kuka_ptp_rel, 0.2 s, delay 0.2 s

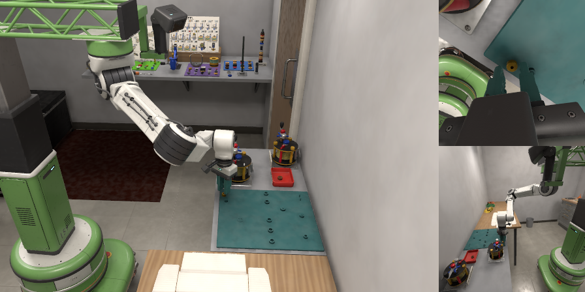R joints 50 81 -127 127 58 -68 33, 702 29 44, 1 0 -100, 81 -59 1, 24. Torso joints 491. Base. Camera 784 -1064 897, -8 86 -51, 100 10 1

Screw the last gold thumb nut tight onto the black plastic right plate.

PTP_REL {A1 -0.13, A2 -0.41, A3 -0.28, A4 -0.54, A5 -0.33, A6 0.20, A7 -0.10}
